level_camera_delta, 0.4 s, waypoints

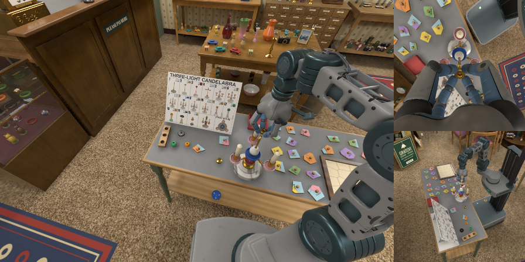R 255 485 415, 0 100 0, -100 0 -3, 21, tips 0 -18 157, 20 0 157, 0 21 157, -20 0 157. Base. Head 8 50. Camera 788, 0 77 64, 100 0 0

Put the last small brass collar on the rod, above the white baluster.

R500543501500500499485t500508497i489501494m500486494r511501494 B500500500 E499500
